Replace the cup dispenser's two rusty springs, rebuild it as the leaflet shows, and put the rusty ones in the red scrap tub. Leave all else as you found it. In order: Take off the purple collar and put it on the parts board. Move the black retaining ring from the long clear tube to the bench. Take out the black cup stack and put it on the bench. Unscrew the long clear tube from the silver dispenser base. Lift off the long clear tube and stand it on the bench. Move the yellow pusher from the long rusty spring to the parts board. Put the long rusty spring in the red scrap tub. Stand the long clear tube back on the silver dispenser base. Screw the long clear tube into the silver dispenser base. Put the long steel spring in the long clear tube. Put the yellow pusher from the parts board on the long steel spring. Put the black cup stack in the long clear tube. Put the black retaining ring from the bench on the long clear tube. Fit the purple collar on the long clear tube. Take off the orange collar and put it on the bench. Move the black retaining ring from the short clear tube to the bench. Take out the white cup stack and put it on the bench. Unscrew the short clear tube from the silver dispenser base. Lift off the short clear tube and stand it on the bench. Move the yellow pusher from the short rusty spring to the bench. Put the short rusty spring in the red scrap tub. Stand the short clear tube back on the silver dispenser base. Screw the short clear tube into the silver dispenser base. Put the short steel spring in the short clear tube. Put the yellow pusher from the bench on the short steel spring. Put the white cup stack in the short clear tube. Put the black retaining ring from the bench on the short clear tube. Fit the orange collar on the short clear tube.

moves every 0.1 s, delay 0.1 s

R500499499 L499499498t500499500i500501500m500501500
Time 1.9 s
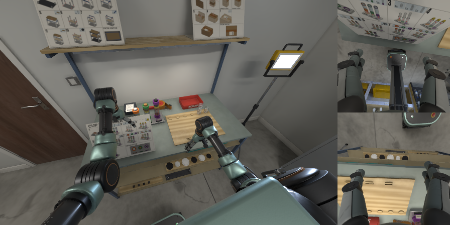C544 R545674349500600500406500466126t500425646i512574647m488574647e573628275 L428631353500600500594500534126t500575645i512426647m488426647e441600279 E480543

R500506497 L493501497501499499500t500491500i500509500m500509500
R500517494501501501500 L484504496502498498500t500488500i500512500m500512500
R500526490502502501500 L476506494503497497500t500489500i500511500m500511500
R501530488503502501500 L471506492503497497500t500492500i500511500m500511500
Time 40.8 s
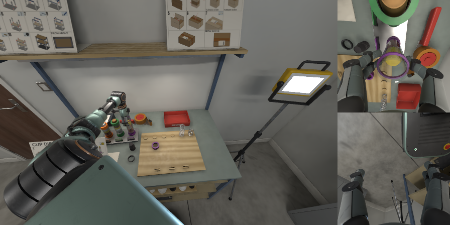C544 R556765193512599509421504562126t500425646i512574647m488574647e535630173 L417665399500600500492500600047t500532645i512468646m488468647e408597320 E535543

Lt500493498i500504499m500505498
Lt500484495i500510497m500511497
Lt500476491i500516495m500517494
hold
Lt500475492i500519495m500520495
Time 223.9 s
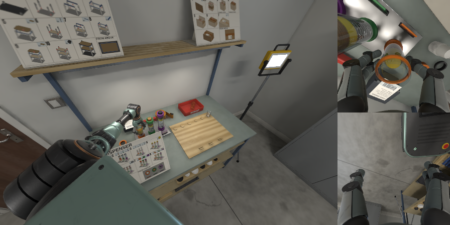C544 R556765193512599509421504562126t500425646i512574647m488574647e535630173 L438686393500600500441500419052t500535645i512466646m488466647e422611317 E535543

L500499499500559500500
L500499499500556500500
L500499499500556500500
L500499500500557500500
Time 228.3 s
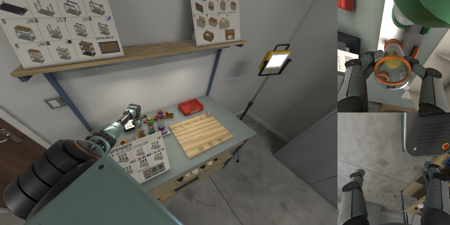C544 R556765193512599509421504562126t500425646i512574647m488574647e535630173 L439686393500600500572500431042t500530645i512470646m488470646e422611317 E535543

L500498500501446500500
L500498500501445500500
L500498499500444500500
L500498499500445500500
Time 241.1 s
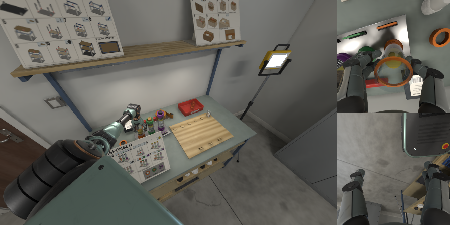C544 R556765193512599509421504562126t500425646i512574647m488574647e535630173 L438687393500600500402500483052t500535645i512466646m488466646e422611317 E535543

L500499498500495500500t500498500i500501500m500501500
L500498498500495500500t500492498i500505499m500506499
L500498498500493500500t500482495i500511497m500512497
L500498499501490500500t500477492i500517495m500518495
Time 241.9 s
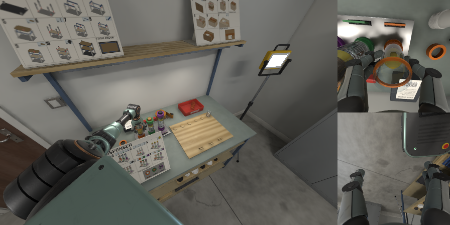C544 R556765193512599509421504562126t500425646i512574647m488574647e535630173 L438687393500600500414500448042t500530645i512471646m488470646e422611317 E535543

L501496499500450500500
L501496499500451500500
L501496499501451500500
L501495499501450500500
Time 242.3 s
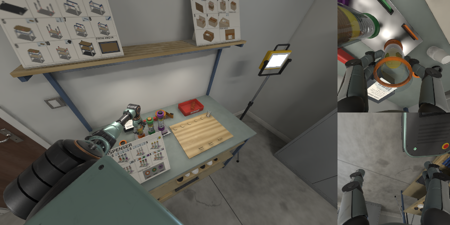C544 R556765193512599509421504562126t500425646i512574647m488574647e535630173 L438687393500600500469500405042t500530645i512471646m488471646e422611317 E535543

L501495499500450500500
L501495499500452500500
L501495499500459500500
L501497498500467500500
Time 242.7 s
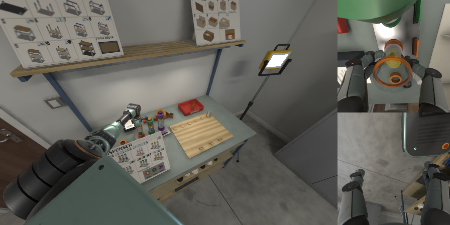C544 R556765193512599509421504562126t500425646i512574647m488574647e535630173 L439686393500600500538500408042t500530645i512471646m488471647e422611316 E535543

L501498498500478500500
L500499498500487500500
L499499499500494500500
L500499499
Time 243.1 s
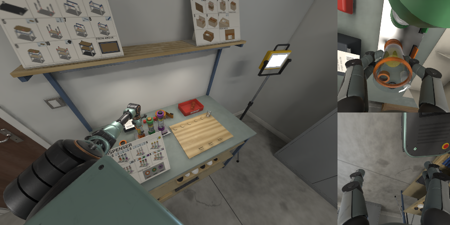C544 R556765193512599509421504562126t500425646i512574647m488574647e535630173 L439685393500600500563500423042t500530645i512471646m488471647e422611317 E535543

hold
hold
L500490498
L500482498
L500475499
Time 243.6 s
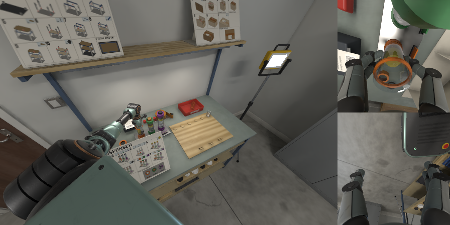C544 R556765193512599509421504562126t500425646i512574647m488574647e535630173 L439684393500600500564500423042t500530645i512471646m488471647e421610317 E535543

L500472498
L500470498
L500470498
L501469498
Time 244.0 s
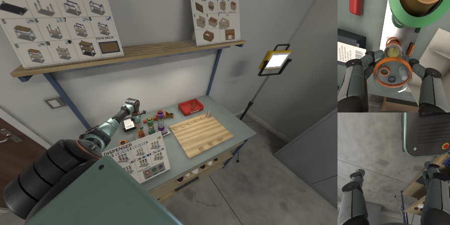C544 R556765193512599509421504562126t500425646i512574647m488574647e535630173 L439673393500600500564500423042t500530645i512471646m488471647e416607317 E535543

L503469497
L512471491500500500500
L524476484
L537487480
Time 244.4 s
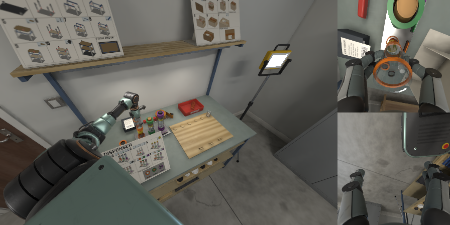C544 R556765193512599509421504562126t500425646i512574647m488574647e535630173 L441661391500600500564500423042t500530645i512471646m488471647e411603317 E535543

L549496480
L554506485
L556512490500500499500
L555519495
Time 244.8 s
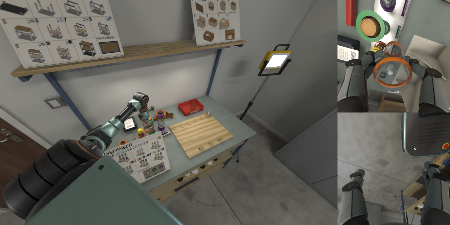C544 R556765193512599509421504562126t500425646i512574647m488574647e535630173 L459659384500600500564500423042t500530645i512471646m488471646e420611316 E535543

L552523499
L551527501
L547529503
L544534504
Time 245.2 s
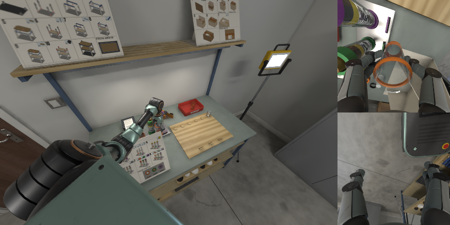C544 R556765193512599509421504562126t500425646i512574647m488574647e535630173 L482669384501600500564499423042t500530645i512471646m488471647e443619314 E535543

L539537504501500501500
L530538503
L521537502
L508528501
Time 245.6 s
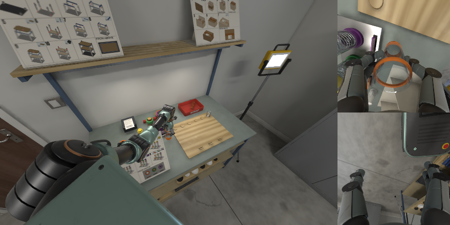C544 R556765193512599509421504562126t500425646i512574647m488574647e535630173 L498685385500600500563500423042t500530645i512471646m488471647e462618315 E535543

L502519500
L498509499
hold
L499499499
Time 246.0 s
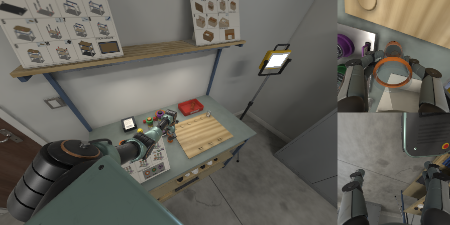C544 R556765193512599509421504562126t500425646i512574647m488574647e535630173 L501695386500600500564500423042t500530645i512471646m488471646e466616317 E535543

hold
Lt500482495i500514497m500515496
L499499499500499500500t500494499i500505499m500505499
L499499499500498500500t500501500i500499500m500499500
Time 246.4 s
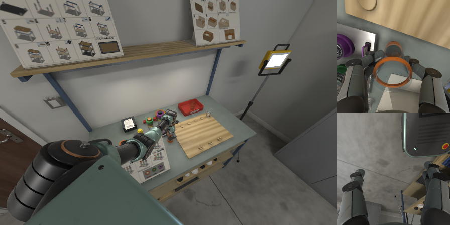C544 R556765193512599509421504562126t500425646i512574647m488574647e535630173 L501695386500600501564501423042t500530645i512471646m488471647e466616317 E535543

L499499499500497500500t500502500i500498500m500498500
L500498499500497500500t500503500i500497500m500497500
L500490499t500504500i500496500m500496500
L500481499t500512500i500488500m500488500
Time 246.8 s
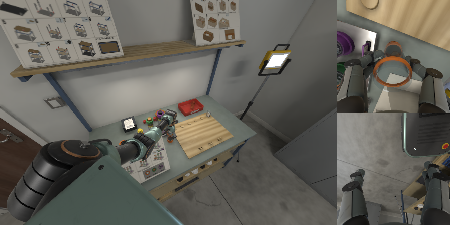C544 R556765193512599509421504562126t500425646i512574647m488574647e535630173 L501694386500600500567500425048t500533645i512468646m488468647e466616317 E535543

L499472499t500518500i500482500m500482500
L499467499
L499463499i500491500
L498462498
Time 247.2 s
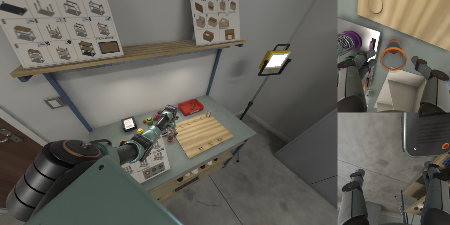C544 R556765193512599509421504562126t500425646i512574647m488574647e535630173 L501682386500600501567501425082t500550645i512451646m488451647e464618315 E535543

L489460495499499500500
L477456492
L463459490500499500500
L453465490500499500500
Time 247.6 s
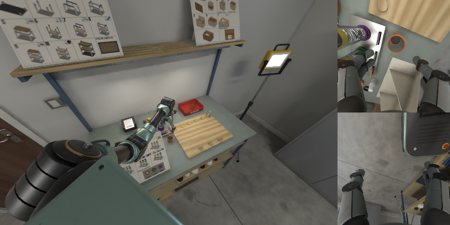C544 R556765193511599509421504562126t500425646i512574647m488574647e534630173 L494665384500600501567501426085t500552645i512450647m488450647e457619315 E535543

L444475493499498500500
L440486497
L440499503499499500500
L441509508499499500500
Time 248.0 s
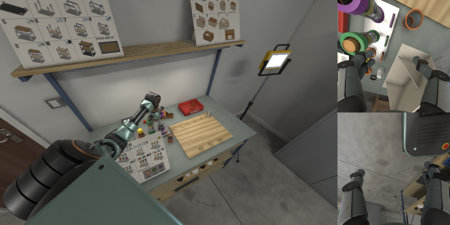C544 R556765193512599509421504562126t500425646i512574647m488574647e535630173 L471656382500600501569501427085t500552645i512450647m488449647e434616316 E535543

L445518512
L448525514500499500500
L457528515
L465527515
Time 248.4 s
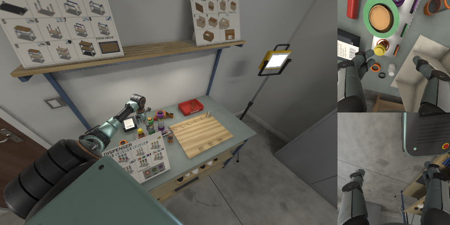C544 R556765193512599509421504562126t500425646i512574647m488574647e535630173 L448665388500600500570500428085t500552645i512450647m488449647e416609316 E535543

L476520512
L485513507
L493506503
hold
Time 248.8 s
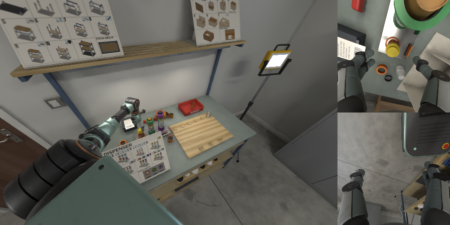C544 R556765193512599509421504562126t500425646i512574647m488574647e535630173 L439674393500600499570499428085t500552645i512450647m488449647e416607317 E535543

hold
hold
L501510498500499500500t500494500i500504500m500504500
L502521499t500486500i500512500m500512500
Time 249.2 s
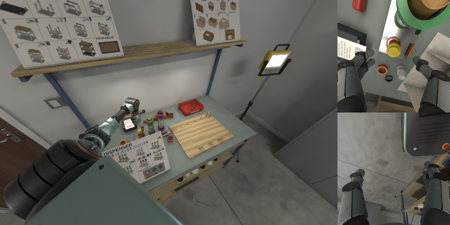C544 R556765193512599509421504562126t500425646i512574647m488574647e535630173 L438674393500600500570500428085t500552645i512450647m488449647e416607317 E535543

L502526499i500512500m500512500
L501522499t500492500i500512500m500512500
L501515498t500495500i500512500m500512500
L500507499501500500500t500489500i500512500m500512500
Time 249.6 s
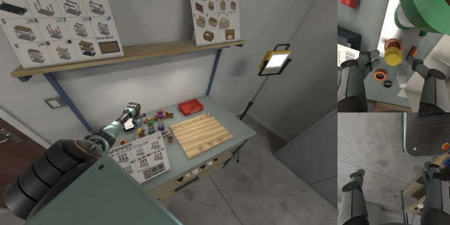C544 R556765193512599509421504562126t500425646i512574647m488574647e535630173 L439685393500600499570500429058t500538645i512463647m488463647e421610317 E535543

L500502499t500489500i500512500m500512500
Lt500488500i500512500m500512500
Lt500498500i500501500m500501500
Lt500495499i500502499m500503499
